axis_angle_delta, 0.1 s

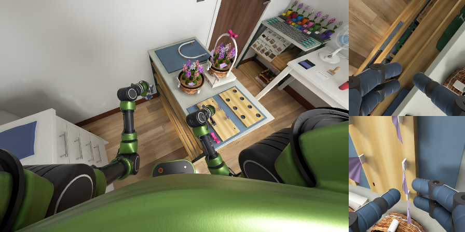R 429 -266 126, 39 -28 -88, -33 85 -41, 14, tips 0 -16 145, 12 15 146, -12 15 146. L 612 90 152, 33 -24 -91, 74 -53 41, 13, tips 0 16 145, 12 -14 146, -12 -15 146. Base. Camera 94 -8 804, 45 -6 -89, -13 -99 0

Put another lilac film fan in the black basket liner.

right position: -0.1 -0.2 -0.1; rotation: -0.03 0.51 -0.86 0.6; gripper: 1.4; thumb: 0.0 0.0 0.0; index: 0.0 0.0 0.0; middle: 0.0 0.0 0.0
left position: 0.0 0.0 0.0; gripper: 1.4; thumb: 0.0 0.1 0.0; index: 0.0 0.0 0.0; middle: 0.0 0.0 0.0
base: 0.0 0.0 0.0
